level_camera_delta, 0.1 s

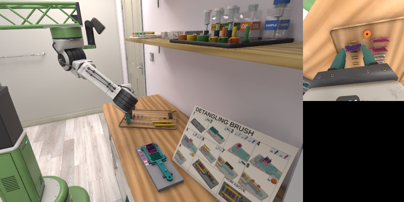R -179 584 1080, 0 100 0, 11 0 99, 50. Base. Camera 620, -1 38 92, 100 4 0

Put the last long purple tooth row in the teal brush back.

R500503500500500500500 B500500500
